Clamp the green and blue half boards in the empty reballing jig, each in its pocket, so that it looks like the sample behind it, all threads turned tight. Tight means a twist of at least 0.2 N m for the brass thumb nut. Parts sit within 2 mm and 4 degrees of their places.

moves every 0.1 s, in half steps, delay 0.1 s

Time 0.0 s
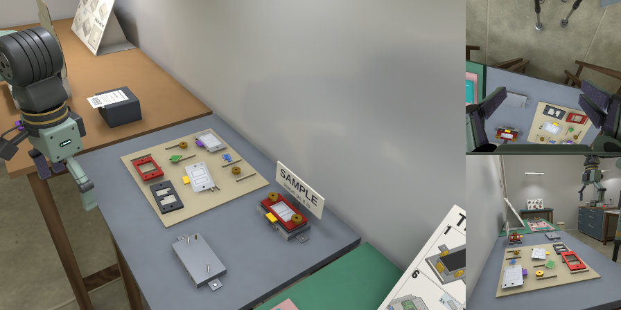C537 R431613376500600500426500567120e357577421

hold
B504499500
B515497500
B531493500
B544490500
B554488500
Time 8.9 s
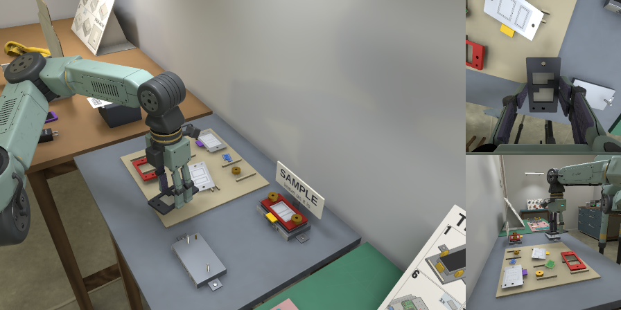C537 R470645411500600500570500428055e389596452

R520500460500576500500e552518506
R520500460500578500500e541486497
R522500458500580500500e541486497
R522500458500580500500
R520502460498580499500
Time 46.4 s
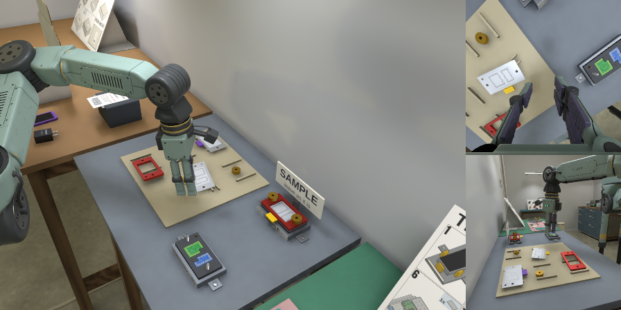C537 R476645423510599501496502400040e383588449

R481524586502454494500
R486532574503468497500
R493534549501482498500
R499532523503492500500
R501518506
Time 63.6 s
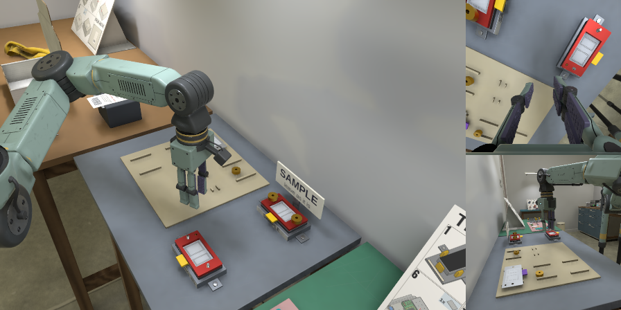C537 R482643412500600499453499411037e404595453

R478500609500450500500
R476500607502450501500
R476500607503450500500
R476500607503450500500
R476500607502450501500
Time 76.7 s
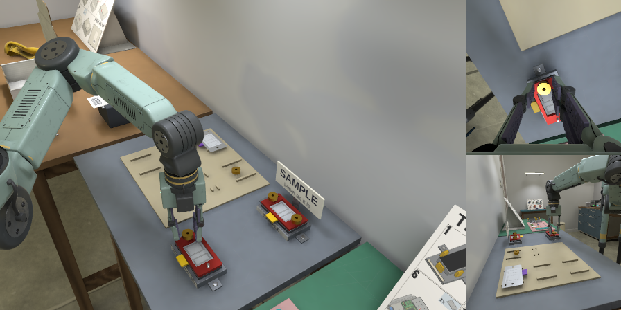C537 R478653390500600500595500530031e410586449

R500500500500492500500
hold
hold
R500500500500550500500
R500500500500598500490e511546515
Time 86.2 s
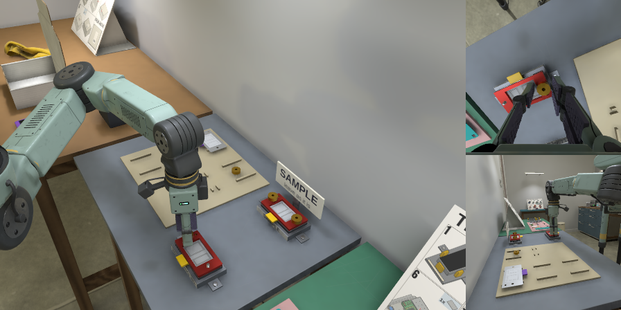C537 R479654390500600500475499597033e414601452

R501500498498382499500
R501500498500380500500
R500500500500380500500
R502498501500382500500e496492499
R500498500498382499500e497502500
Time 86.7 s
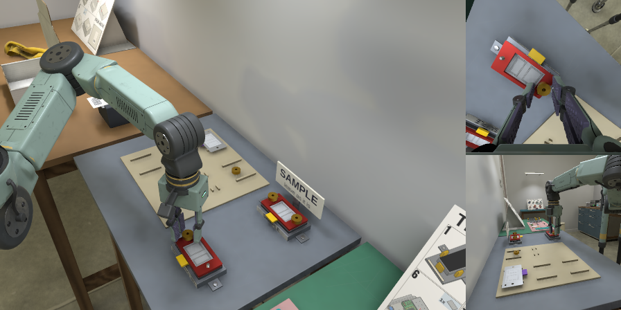C537 R479654390500600501403500523033e411588449

R502500501498382499500e499506502
R499500502500384500500e498498499
R500500500500384500500e500506503
R500500500500380500500e500498500
R500500500500382500500e502504501
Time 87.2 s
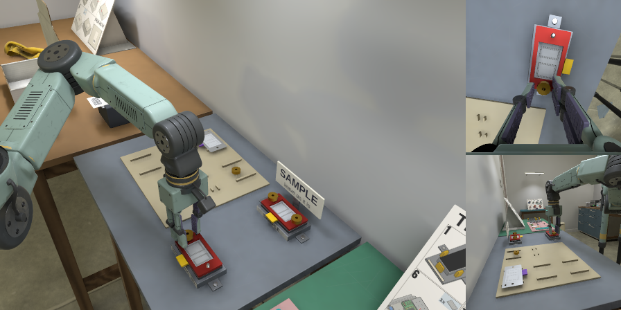C537 R479654391500600500434500425033e411589450

R499500502500384500500e497494497
R499500502500384500500e499502502
R499500502500380500500e498494499
R500500500500380500500e502504501
R500500500500382500500e498496499
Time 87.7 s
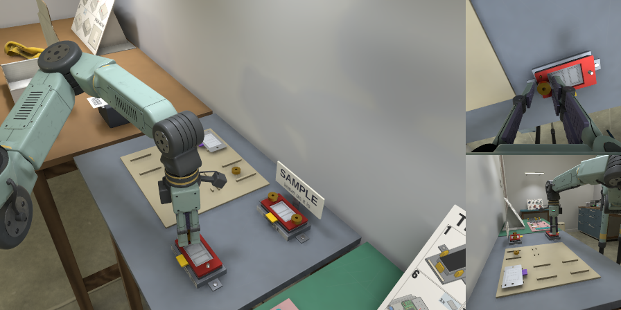C537 R479654391500600500536500407033e410588450

R500500500498382499500e499506502
R498500499500382500500e498496499
R498500499500384500500e502506501
R500500500500380500500e501496498
R500500500500390500483
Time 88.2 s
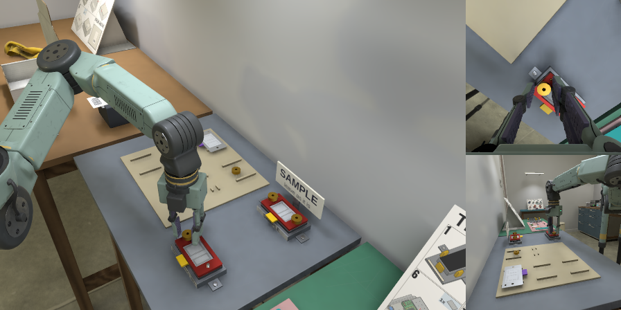C537 R479654391500600501599500488033e410589450

R500500500500430500500
R498500499500468500500
hold
hold
R500500500
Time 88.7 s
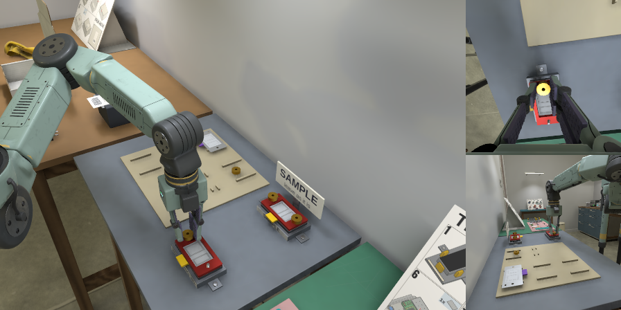C537 R479654391500600501591500542023e409584448

hold
R500500500499500502490
hold
hold
R500500500500548500500
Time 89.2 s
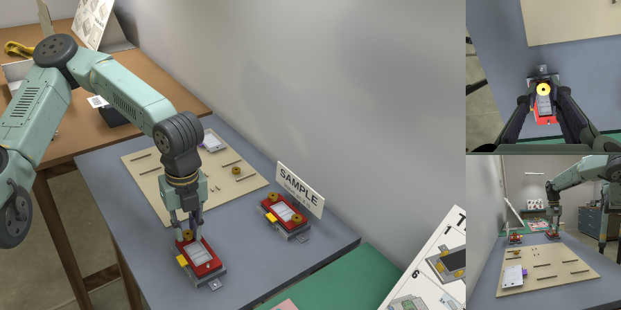C537 R479654391500600500591500542022e410584448

R500500500500598500500e509546515
R500500500500616500500
R500500500500616500500
R500500500500616500500
R500500500500616500500e512548510
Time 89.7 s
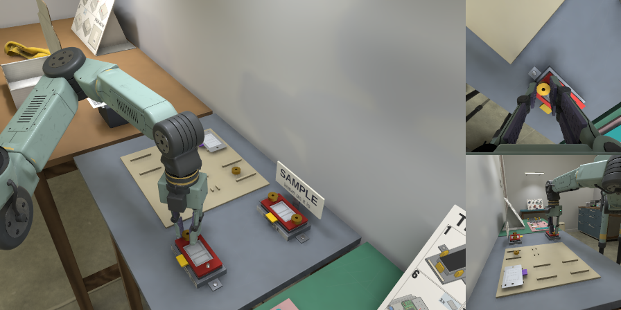C537 R479654391500600500594500466022e412594451

R500500500500620500500
R500500500500618500500
R500500500500620500500
R500500500500616500500
R500500500500618500500e503506500
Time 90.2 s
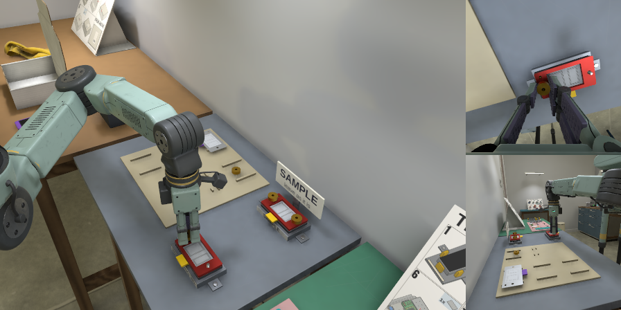C537 R479654390500600500515500401022e415605453

R500500500500618500500
R500500500500618500500e498492499
R500500500500620500500e498492499
R500500500500620500500
R500500500500618500500e500498500
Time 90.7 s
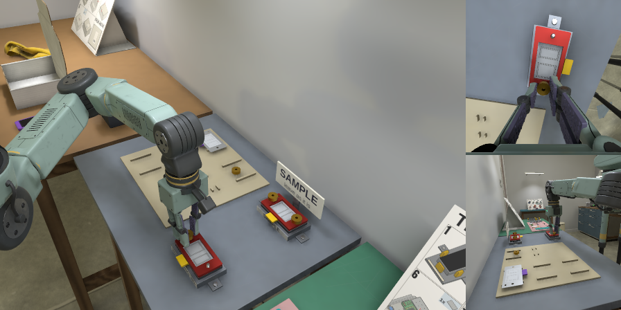C537 R479654390500600500419500441022e415606453

R500500500500616500500e501494498
R500500500500616500500e499502502
R500500500500618500500e497494500
R500500500501618498500
R500500500501620498500e497494500
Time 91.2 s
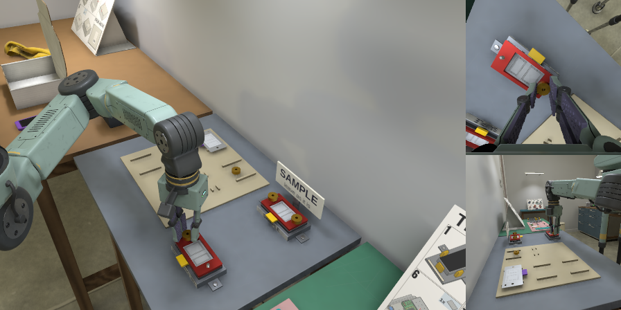C537 R479654390500600500410500543022e415606453

R500500500500616500500e497494500
R500500500500618500500
R500500500500618500500e497496500
R500500500500616500500
R500500500500612500510e500512503
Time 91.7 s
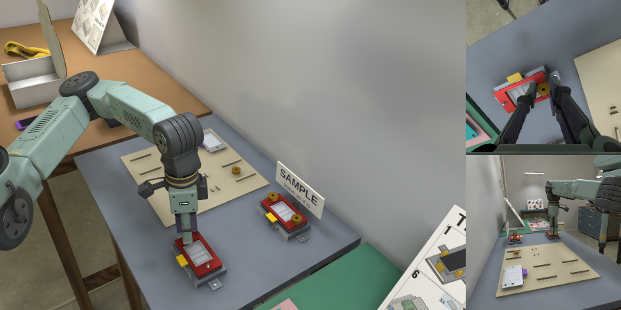C537 R479654390500600500496500600022e415606453

R500500500500576500500
R500500500500524500500
R500500500500462500500
R500500500500412500500
R501500498500388500500
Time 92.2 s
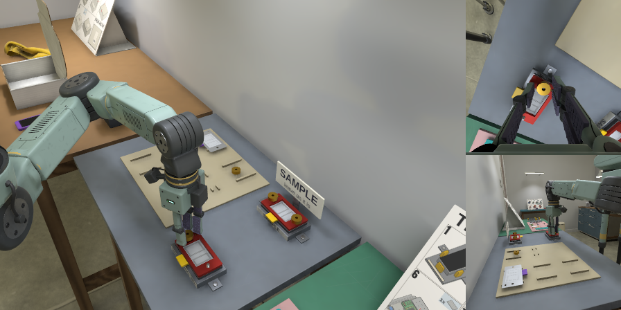C537 R479654390500600500538500592032e415607453

R500500500500382500500
R500500500500382500500
R500500500500382500500
R500500500500382500500
R502500501498384499500
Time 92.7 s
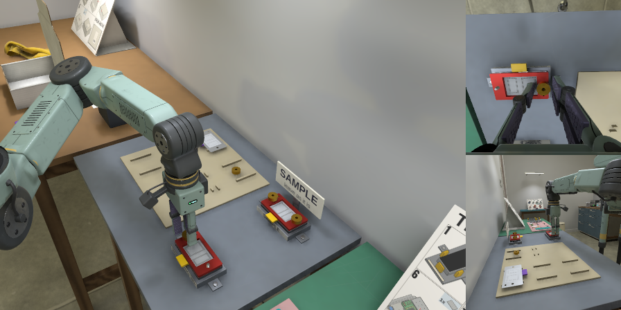C537 R479654390500600501439499579032e413597452

R502500501498384499500
R500500500500384500500
R500498500500384500500e498486496
R500498500498386499500e499506502
R502500501498382499500e500510503
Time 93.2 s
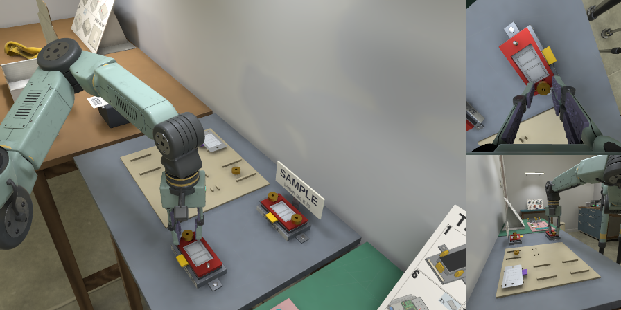C537 R479654390500600501401500485032e411588449

R502500501500382500500e500500500
R500500500500384500500e502504501
R499500502500382500500
R500500500500384500500e499502502
R500500500500384500500e500500500
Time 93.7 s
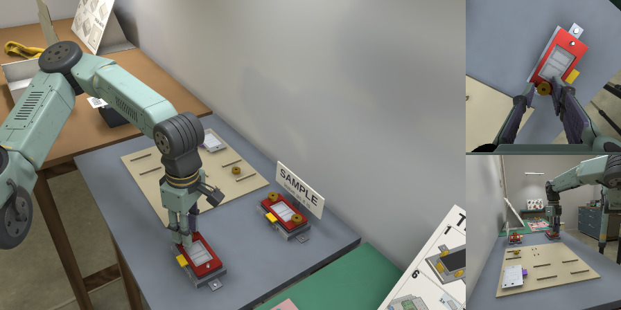C537 R479654391500600500465500406032e410588449

R500502500500384500500e502510504
R499500502500384500500e497496500
R498500499498384499500e499508502
R500500500500390500482e497498500
R500500500499428502500
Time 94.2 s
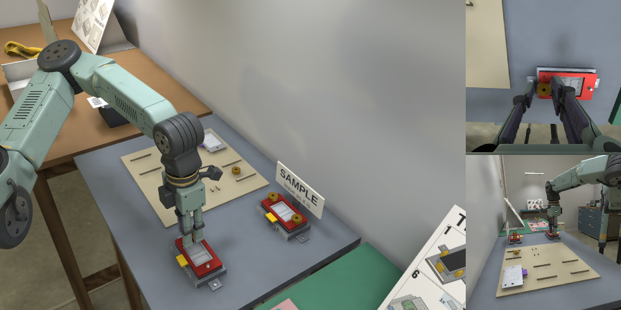C537 R479654391500600500565500424032e410589450

R500498500500470500500
hold
hold
hold
hold
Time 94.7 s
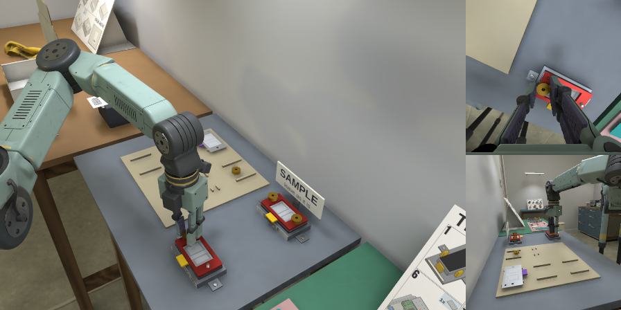C537 R479654391500600500586500450023e410587449

R500500500500542500500
R500500500500582500500
R500500500500598500500
R500500500500598500500
R500500500500600500500e514544509
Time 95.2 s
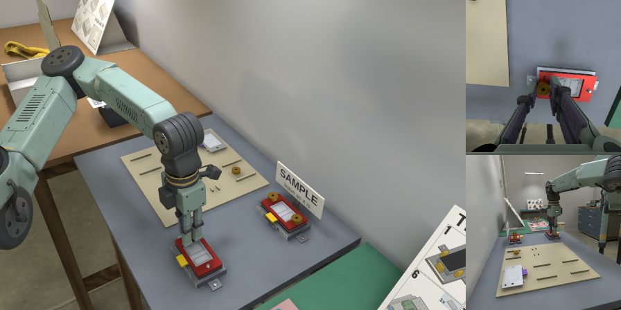C537 R479654391500600500554500416022e411593451

R500500500500600500500
R500500500500600500500
R500500500500600500500
R500500500500600500500
R500500500500600500500
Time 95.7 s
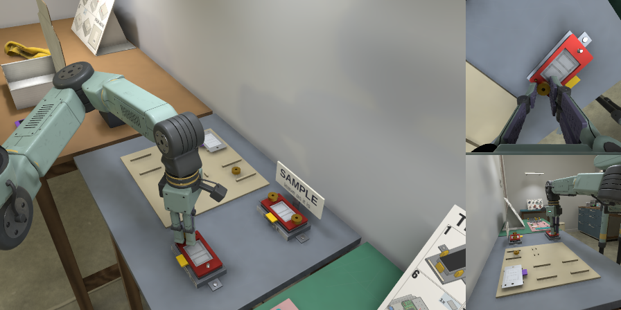C537 R479654390500600500466500406022e414603453

R500500500501600498500
R500500500501598498500e501498498
R500500500500600500500
R500500500500602500500e499502502
R500500500500600500500e498490499
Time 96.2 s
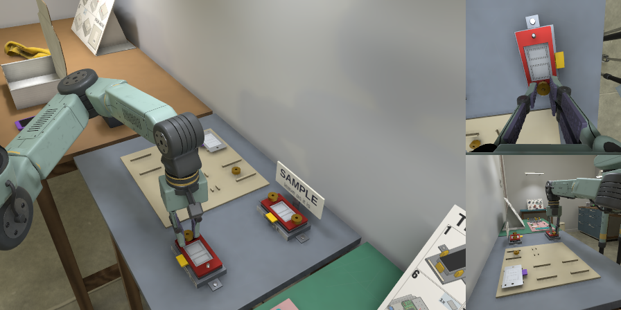C537 R479654390500600500405500469022e415607453

R500500500500596500500
R502500501500582500500
R502500501501568498500e503506500
R500500500501562498500e494478498
R500500500500560500500e494478498
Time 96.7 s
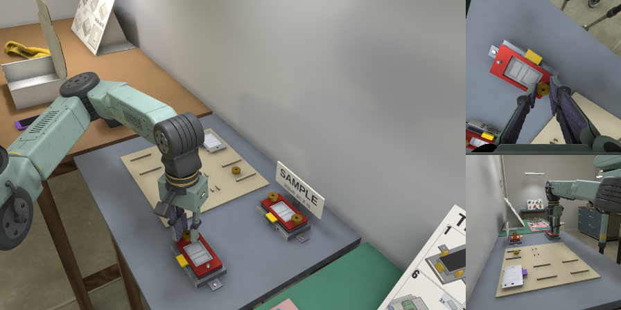C537 R479654390500600500412500547022e416608453

R500500500500560500500
R500500500500558500500
R500500500500544500500
R500500500500530500500
R500500500500496500500
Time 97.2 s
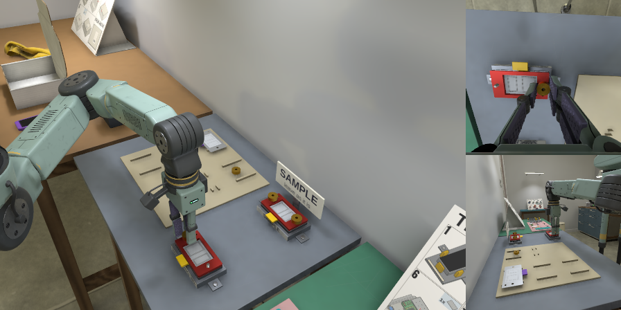C537 R479654390500600500445500583022e415607453

hold
hold
hold
hold
R500500500500498500512
hold
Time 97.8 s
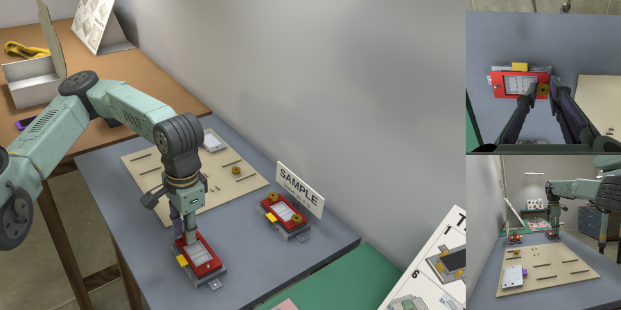C537 R479654390500600500444500583022e415607453

hold
hold
R500498500
R500482500
R502464507500498500500e493466496
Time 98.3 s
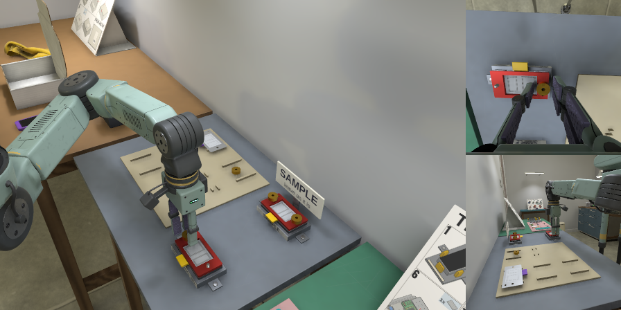C537 R478654390500600500443500582034e415607453

R515458533500488500500e481462498
R524462562500474500503
R530476577500458500500
R532488578500448500500
R530496579500442500500
